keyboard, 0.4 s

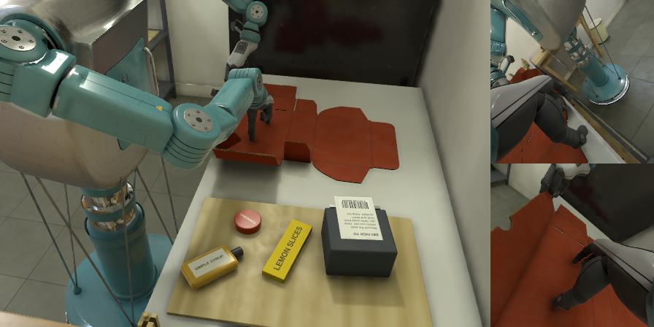R 39 659 977, 1 100 1, 49 -1 87, 55, tips 14 -3 124, 14 91 126, 6 44 68. L -31 650 1218, 0 100 -1, 48 1 88, 41, tips 15 -8 117, 15 -85 119, 6 -43 74. Base. Camera 675, 0 63 78, 100 1 0

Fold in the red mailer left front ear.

R> x15 thumb 0 -3 0 index 0 3 -1 middle 0 0 1 L> d37 r14 s10 q8
